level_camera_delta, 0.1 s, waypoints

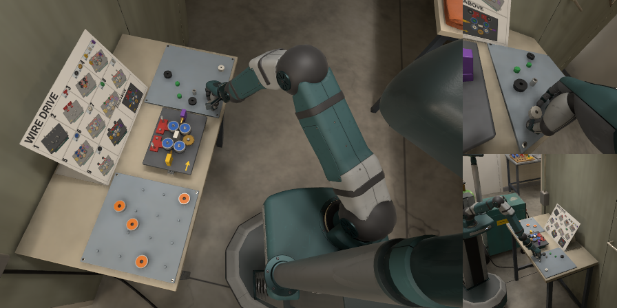R -33 951 623, -14 99 -6, -38 0 92, 21, tips 15 22 124, 15 71 125, 7 43 74. Base. Camera 1827, 4 92 39, 100 -5 0

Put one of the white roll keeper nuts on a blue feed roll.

R501500499500502500493t500505500i500496500m500500500 B499500500
